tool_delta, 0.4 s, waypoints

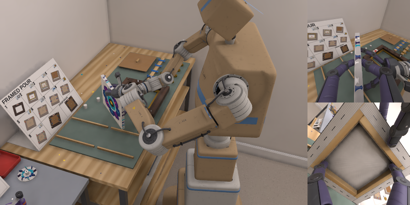R -193 950 1243, -85 9 -52, -36 -82 44, 126, tips 0 -84 141, 0 83 141. L -187 865 1222, -45 46 76, 84 -6 54, 9, tips 0 11 144, 0 -14 146. Base. Camera 1937, 0 61 79, 100 -1 0

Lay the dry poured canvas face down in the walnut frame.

R500501504500501500500t500491494i500509493 L501500500500500500491t500474486i500544466 B500500501
